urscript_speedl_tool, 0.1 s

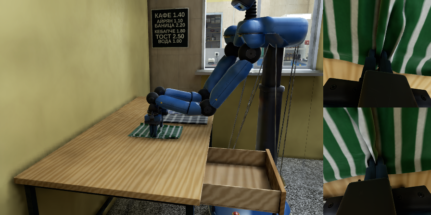R -18 543 1669, 0 100 0, -97 0 23, 3. L -59 544 1487, -1 100 0, 97 0 -23, 11. Base. Camera 1359, 0 25 97, 100 2 0

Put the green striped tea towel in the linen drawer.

speedl(in_tool([0.000, 0.000, 0.000, 0.00, 0.00, 0.00]), a=5) # right
rq_move(248) # right
speedl(in_tool([-0.006, 0.020, -0.010, 0.01, -0.01, 0.08]), a=5) # left
rq_move(186) # left
set_base([0.000, 0.000, 0.00])
